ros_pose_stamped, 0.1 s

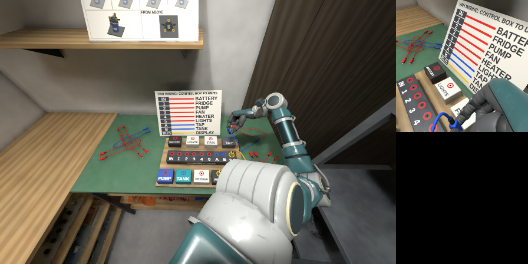R 223 -512 1032, 9 58 -81, 95 -28 -10, 0, tips 16 37 124, 16 58 125, 6 45 62, -10 43 56, -22 42 51. Base. Head -54 49. Camera 96 -69 1521, 39 -52 -76, -80 -59 0
pose: {position: {x: 0.2234, y: -0.5124, z: 1.0318}, orientation: {x: -0.770, y: -0.557, z: -0.220, w: 0.221}}
gripper: {position: 0.0000}
thumb: {thumb_x: 0.0164, thumb_y: 0.0369, thumb_z: 0.1243}
index: {index_x: 0.0158, index_y: 0.0576, index_z: 0.1251}
middle: {middle_x: 0.0064, middle_y: 0.0450, middle_z: 0.0625}
ring: {ring_x: -0.0100, ring_y: 0.0431, ring_z: 0.0555}
little: {little_x: -0.0218, little_y: 0.0416, little_z: 0.0506}
base: {forward: 0.0000, left: 0.0000, turn_left: 0.000}
head: {pan: -0.935, tilt: 0.856}

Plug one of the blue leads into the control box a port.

pose: {position: {x: 0.2375, y: -0.4818, z: 0.9909}, orientation: {x: -0.731, y: -0.570, z: -0.248, w: 0.283}}
thumb: {thumb_x: 0.0181, thumb_y: 0.0608, thumb_z: 0.1143}
index: {index_x: 0.0208, index_y: 0.0330, index_z: 0.1133}
middle: {middle_x: 0.0063, middle_y: 0.0451, middle_z: 0.0625}
ring: {ring_x: -0.0102, ring_y: 0.0434, ring_z: 0.0553}
little: {little_x: -0.0214, little_y: 0.0415, little_z: 0.0506}
